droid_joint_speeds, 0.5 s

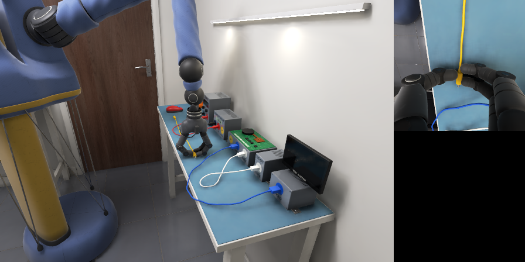R joints 128 45 116 112 32 7 158, 213 -843 2, 0 0 -100, 73 -68 -1, 5, tips 0 -14 158, 15 11 159, -15 14 159. Torso joints 720. Base. Camera -471 -1287 491, 77 48 -42, 53 -85 0

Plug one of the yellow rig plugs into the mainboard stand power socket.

[-0.02, -0.06, -0.04, 0.02, 0.04, 0.02, -0.20, 1.00, 0.000, 0.003, -0.001, 0.000, -0.002, -0.001, 0.000, 0.000, 0.000, 0.000, 0.000, 0.000, 0.000]
